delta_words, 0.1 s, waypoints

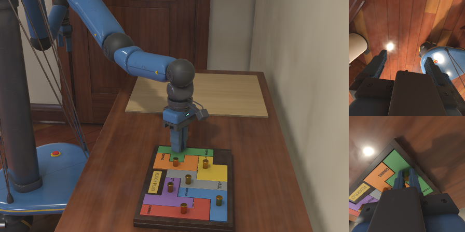R 23 641 1124, 0 100 0, 60 0 80, 15. L -576 731 2341, 0 100 0, 59 0 -81, 94. Base. Camera 1424, 1 44 90, 100 -2 0

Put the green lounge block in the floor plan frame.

R right 0 tipright 1 open 10 L right 0 B500500500
